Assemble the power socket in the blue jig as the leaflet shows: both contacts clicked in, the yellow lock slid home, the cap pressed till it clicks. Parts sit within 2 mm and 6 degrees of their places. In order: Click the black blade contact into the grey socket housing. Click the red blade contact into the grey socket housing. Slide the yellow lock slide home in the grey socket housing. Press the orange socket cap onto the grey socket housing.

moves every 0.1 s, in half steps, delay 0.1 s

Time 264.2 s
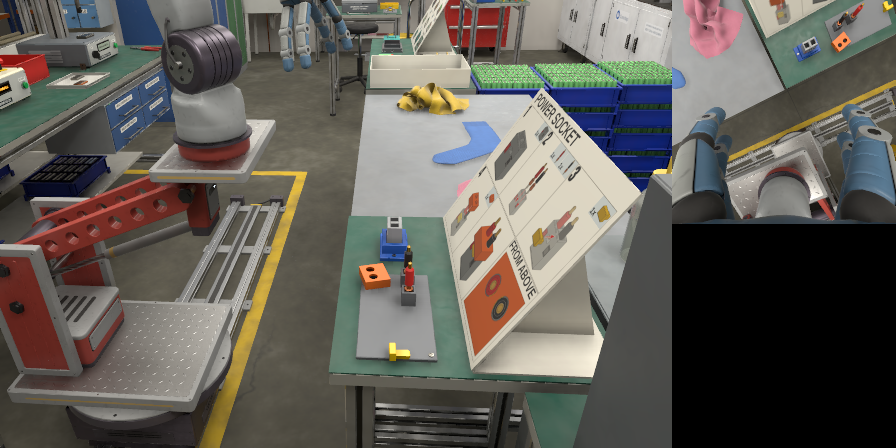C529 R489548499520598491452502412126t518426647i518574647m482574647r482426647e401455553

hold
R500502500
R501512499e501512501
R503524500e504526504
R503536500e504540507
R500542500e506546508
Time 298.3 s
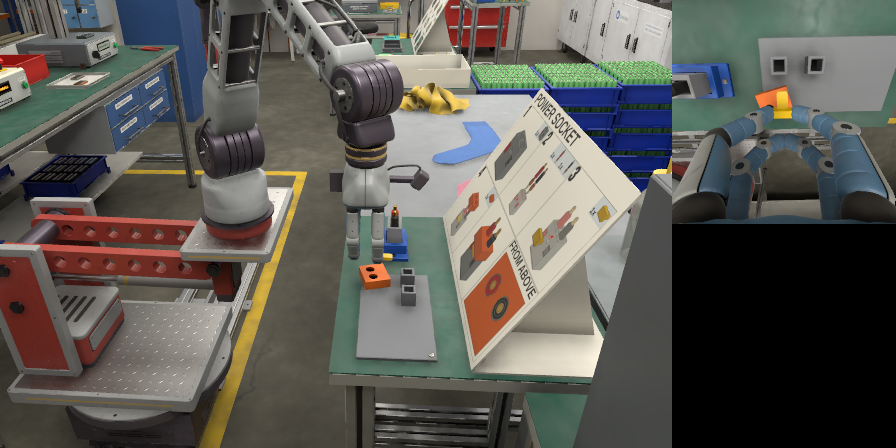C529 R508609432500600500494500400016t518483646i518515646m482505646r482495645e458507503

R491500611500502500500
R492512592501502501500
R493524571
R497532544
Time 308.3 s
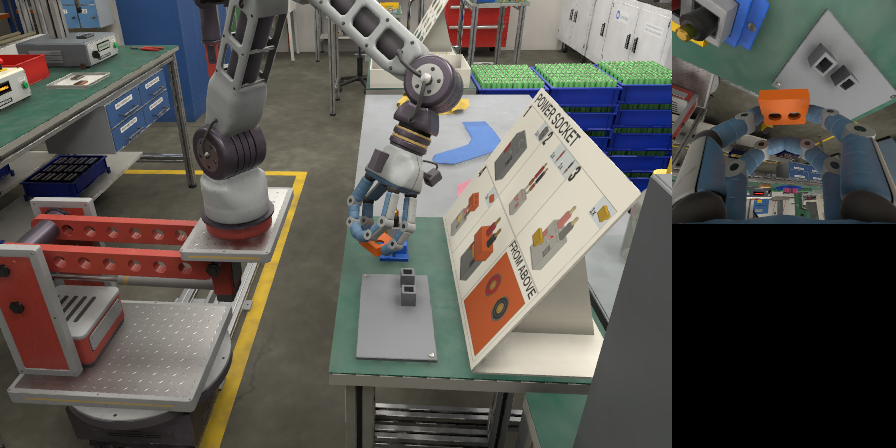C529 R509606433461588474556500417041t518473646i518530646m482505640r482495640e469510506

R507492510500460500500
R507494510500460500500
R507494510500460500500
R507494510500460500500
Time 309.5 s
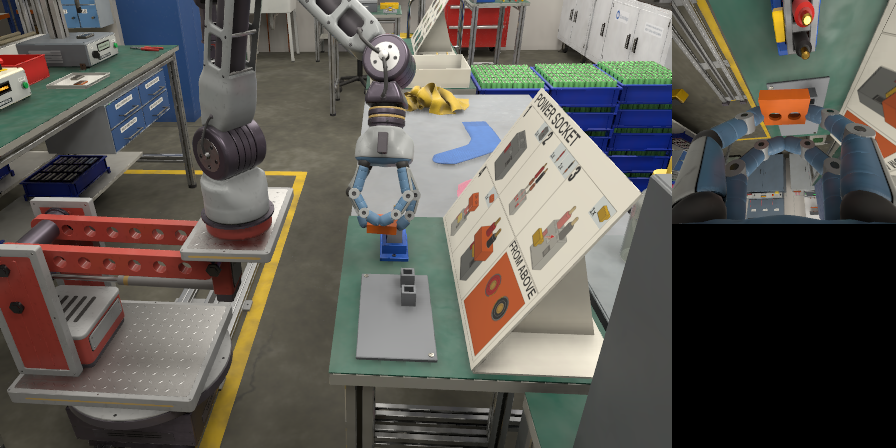C529 R514602439494588453599500487041t518473646i518530646m482505640r482495640e453502521

R507494513500460500500
R507494513500460500500
R507494513500460500500
R507494513500460500500
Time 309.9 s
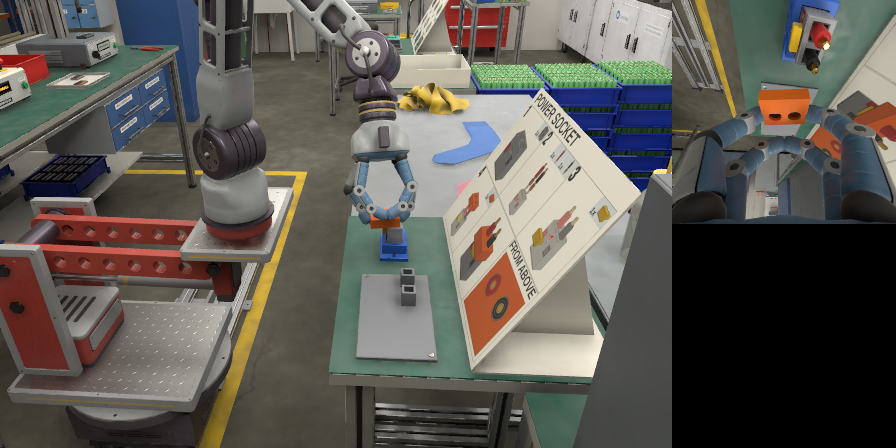C529 R516601441507588453599500515041t518473646i518530646m482505640r482495640e448501525

R507492513500458500500
R507494513500460500500
R507492513500460500500
R507494513500460500500
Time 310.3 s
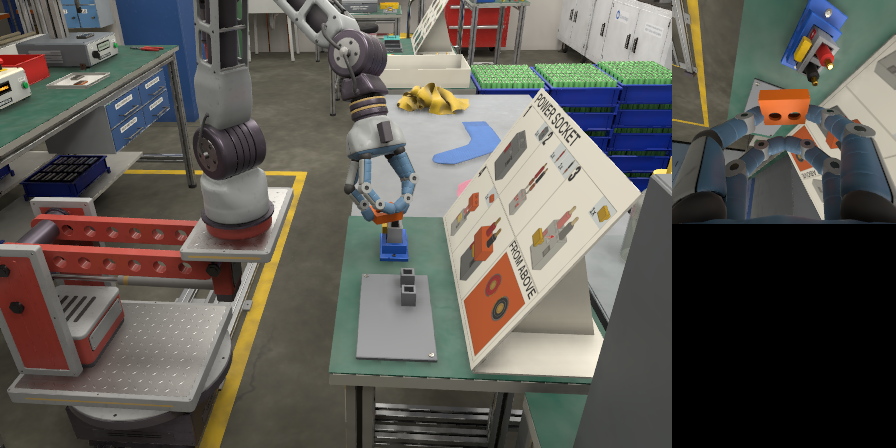C529 R518599444519588457591500541041t518473646i518530646m482505640r482495640e444500528

R506494511500458500500
R507494513500458500500
R506494514500460500500
R506494514500460500500
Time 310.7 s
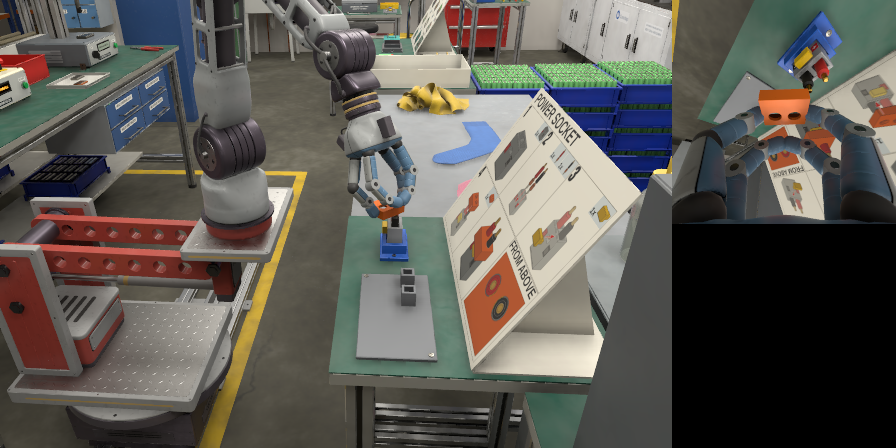C529 R520598446531588464576500565041t518473646i518530646m482505640r482495640e441500529

R506494514500460500500
R507494513500458500500
R507494515500458500500
R507496515500458500500
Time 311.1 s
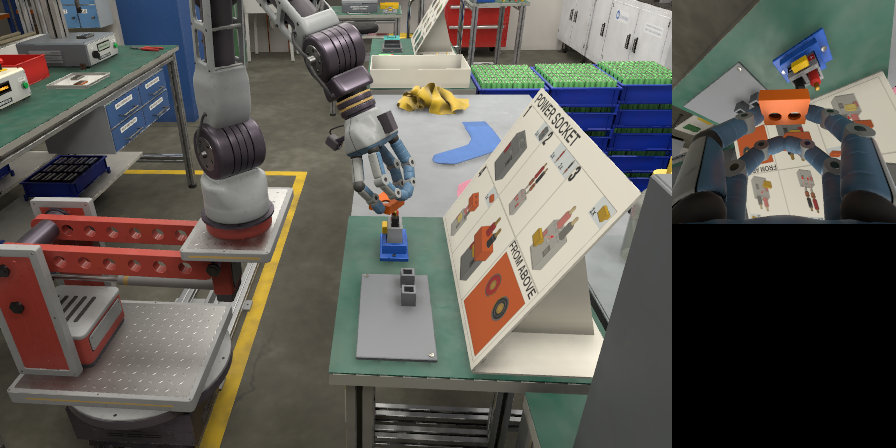C529 R521597449540588474555500583041t518473646i518530646m482505640r482495640e440500530

R506498517500460500500
R506502517501460501500
R508504518500462500500
R508508518499468501500
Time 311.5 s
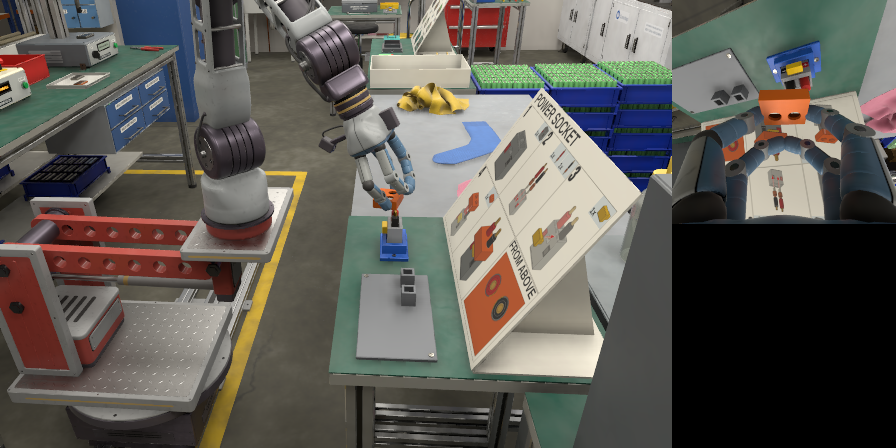C529 R523596453545588486530499595041t518473646i518530646m482505640r482495640e441500528

R506510517499474501500
R506510514500480500500
R504510510500488500500
R502506507501494501500
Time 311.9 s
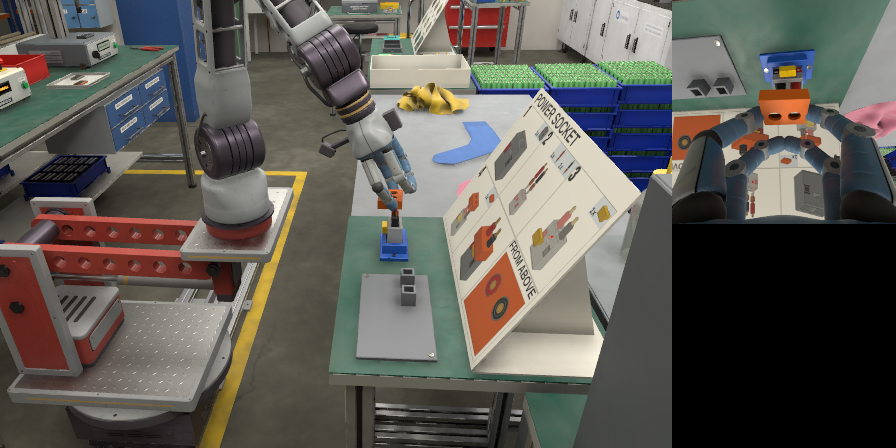C529 R524598457547588495511500599041t518473646i518530646m482505640r482495640e442500527

hold
R500500500
hold
hold
hold
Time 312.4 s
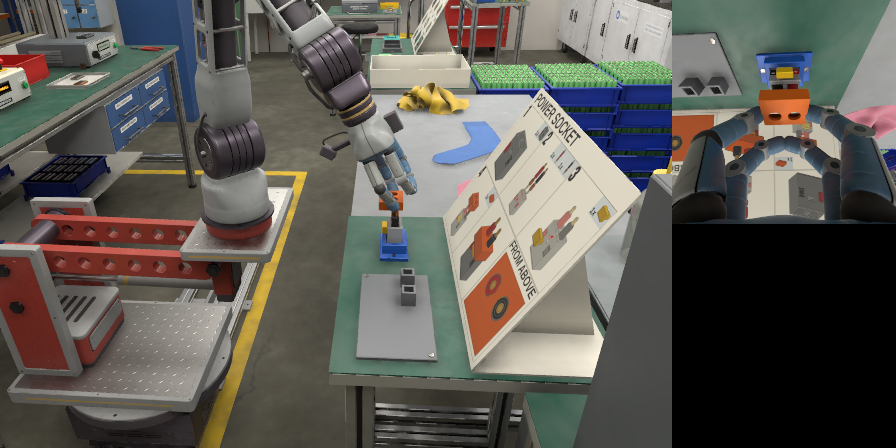C529 R524599458546589497509499600041t518473646i518530646m482505640r482495640e443500526

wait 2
R501502501
R503506500
R504510501
R504512501501498501500
R504512501
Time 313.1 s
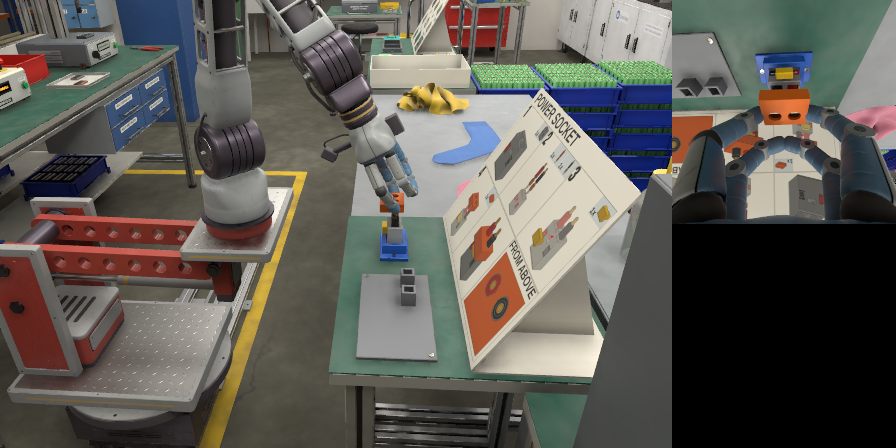C529 R525600458546589497509499600041t518473646i518530646m482505640r482495640e443500526

R501514499
R500514500
R499512499
R500512500
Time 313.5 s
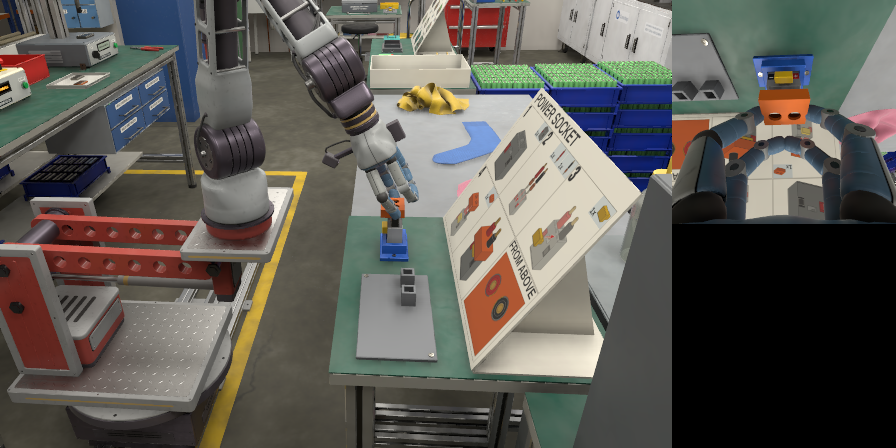C529 R525603458546589498508499600041t518473646i518530646m482505640r482495640e445500524

R500512500
R500512500
R500512500
R500512500
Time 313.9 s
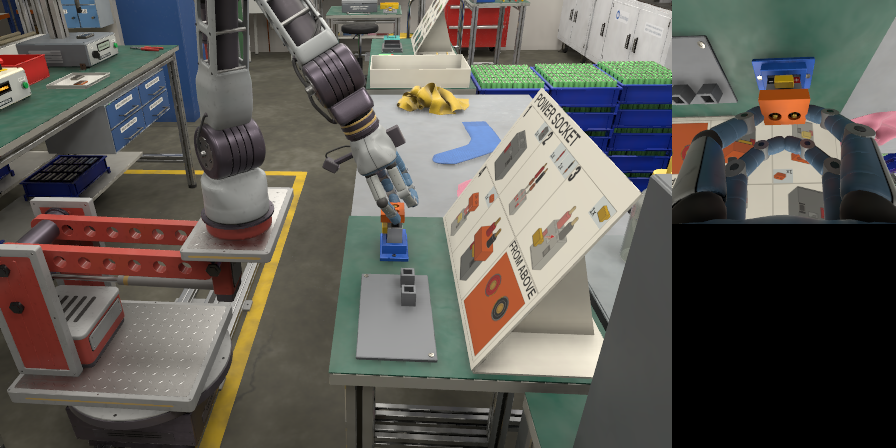C529 R525605458546589498508499600041t518473646i518530646m482505640r482495640e445501523

R500512500
R500512500
R500514500
R500514500
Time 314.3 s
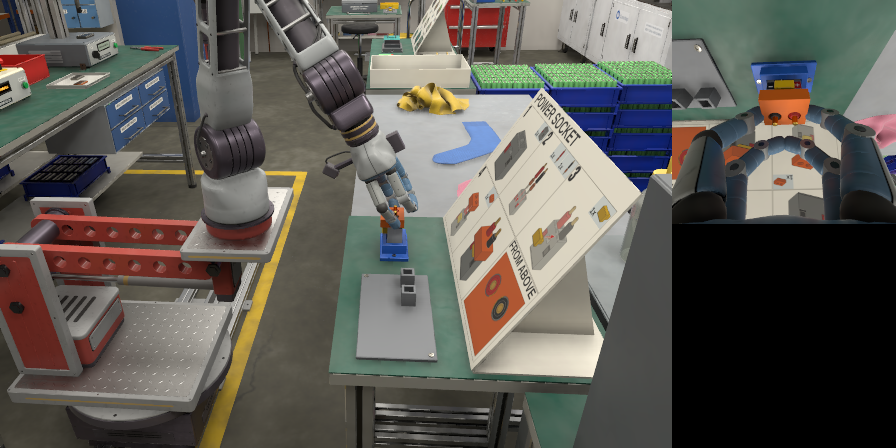C529 R525608458546589497508499600041t518473646i518530646m482505640r482495640e446501522

R500512500t500529489i500457480m500484491
R500512500
R500512500
R500512500
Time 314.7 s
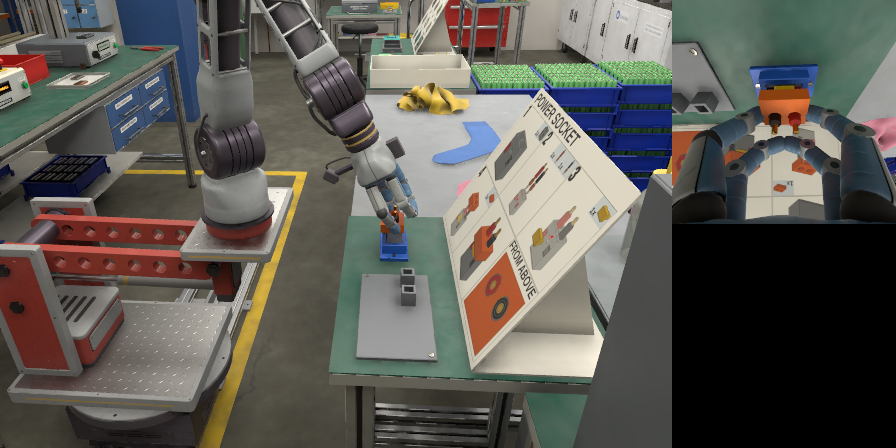C529 R525610458546589497508499600041t518472646i518530646m482505640r482495640e447501521

R499512501
R499516501
R500516500
R500514500
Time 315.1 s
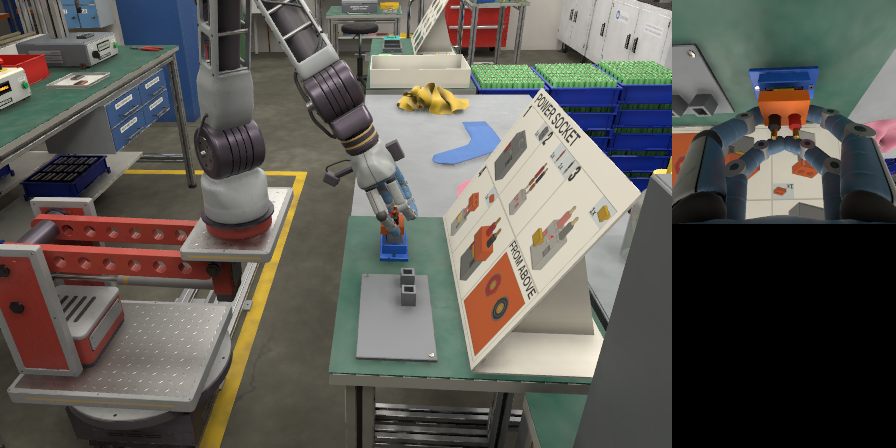C529 R525611458546589497508499600041t518473646i518530646m482505640r482495640e448501520

Rt501530488i500458482
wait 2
R500506500t500517495i500475493m500491496r500509496
R500500500t500501500i500497500m500499500r500501500
R500500500t500499500i500500501m500501500r500499500
R500500500
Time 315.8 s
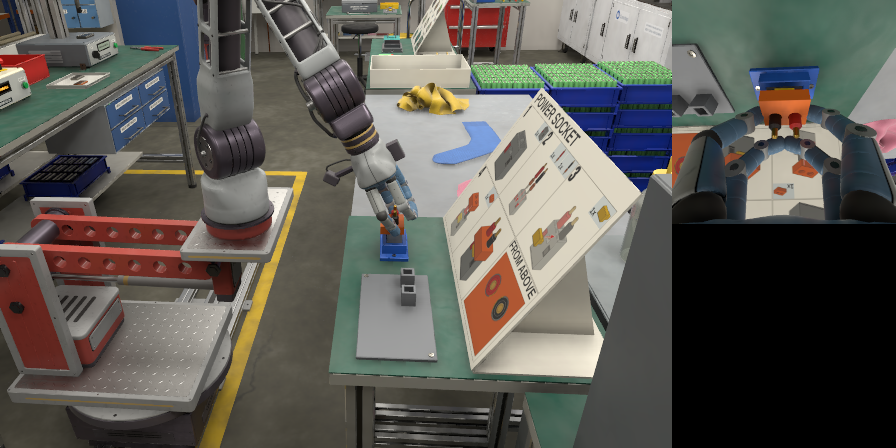C529 R525611458545589498508499600043t518472646i518531646m482506641r482494641e448501520

Rt500499500i500499500
R500498500i500500499m500501500r500499500
R501482501t500496500i500503499m500504500r500496500
R499460501t500491500i500508499m500516504r500484504
R494428506t500488500i500511500m500525505r500475505
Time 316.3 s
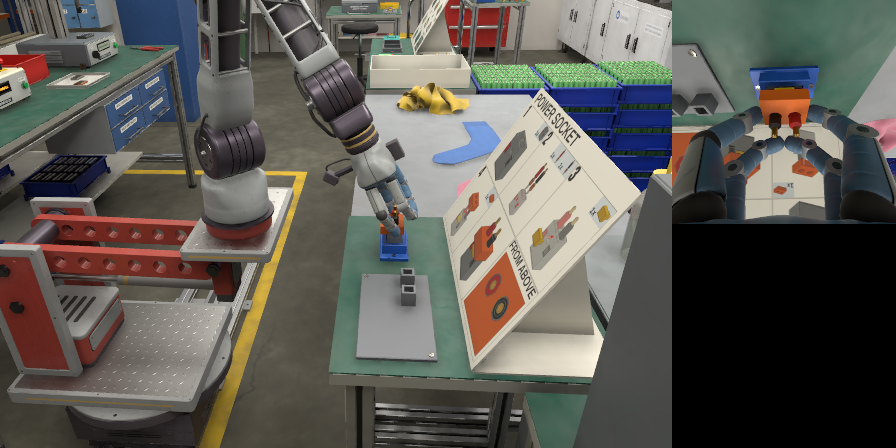C529 R525610458546589498508499600048t518469646i518533646m482508641r482492641e447501521

R488408510t500492500i500507500m500524505r500476505
R476404522t500498500i500502500m500517502r500483502
R465414531t500502500i500498500m500509501r500491501
R463430533t500503500
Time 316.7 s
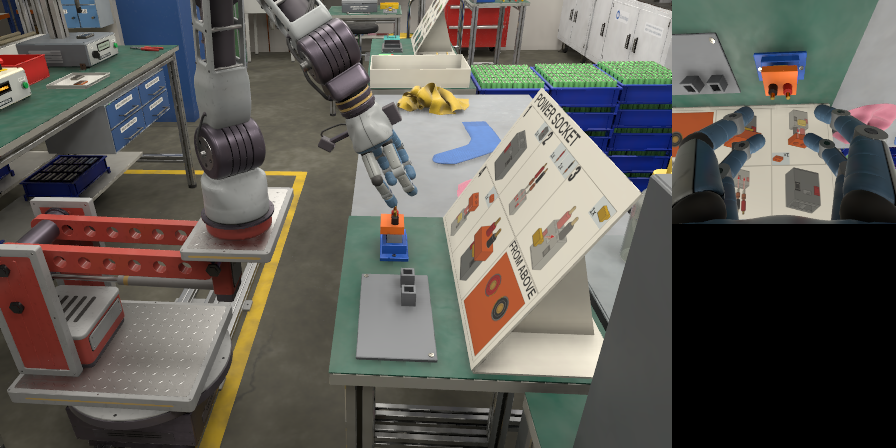C529 R523594460546589497508499600067t518459646i518542646m482533646r482467646e440500530

R470448529i500497500
R479468519m500501500r500499500
R486480512m500501500r500499500
hold
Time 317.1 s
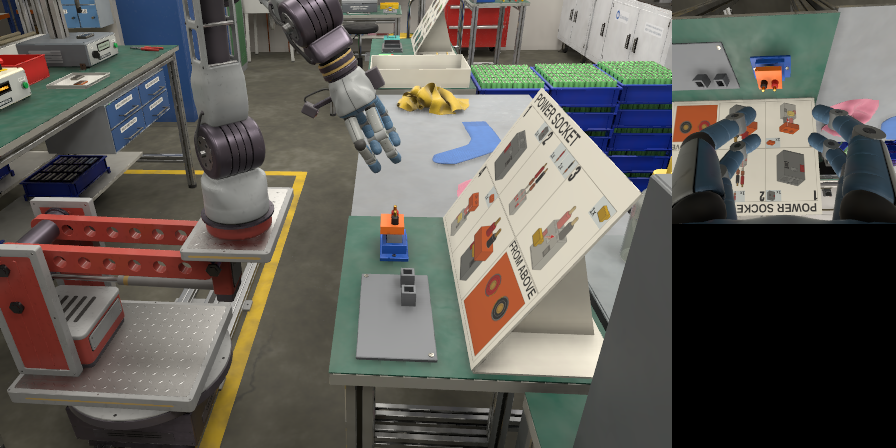C529 R517582466546589497508499600062t518462646i518539646m482537646r482463646e432499539

R499496501
hold
hold
hold
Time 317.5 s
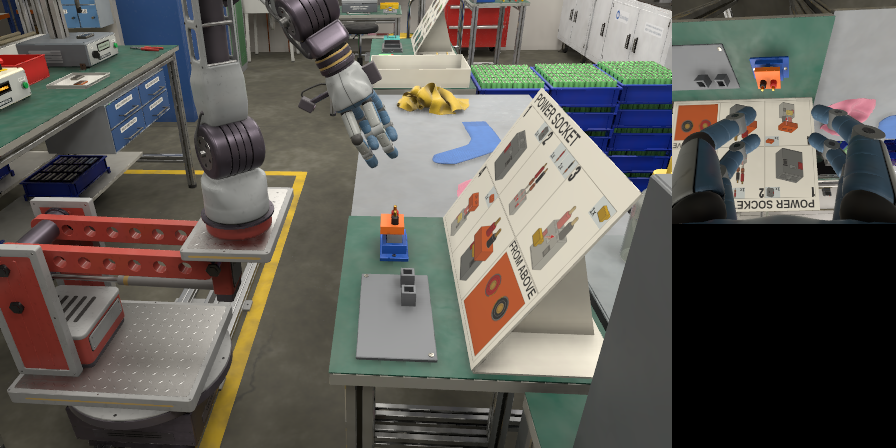C529 R516581466546589497508499600061t518462646i518539646m482538646r482462646e432499540

hold
hold
hold
hold
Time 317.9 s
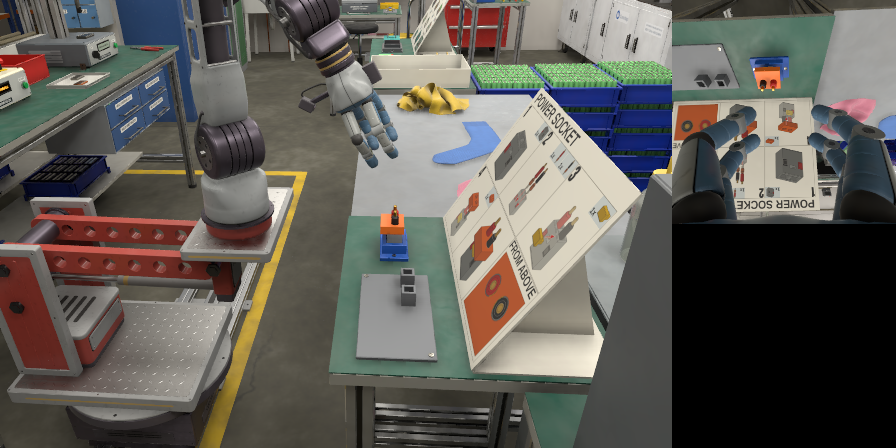C529 R516581466546589497508499600061t518462646i518539646m482538646r482462646e432499540

hold
hold
hold
hold
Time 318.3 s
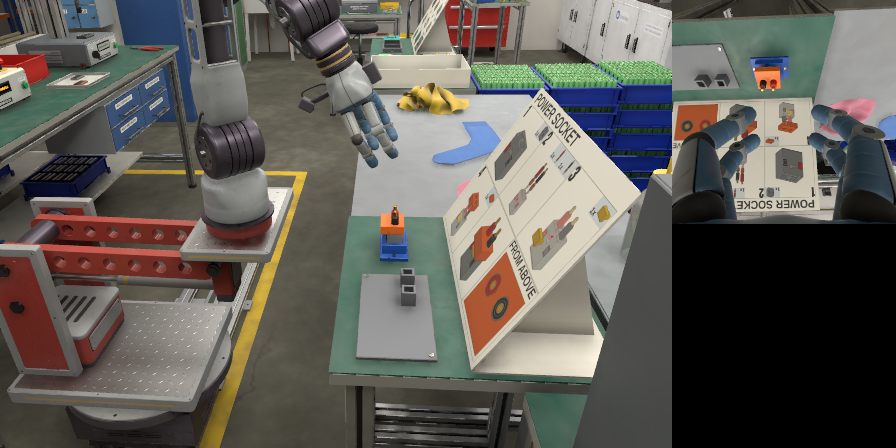C529 R516581466546589497508499600061t518462646i518539646m482538646r482462646e432499540

done
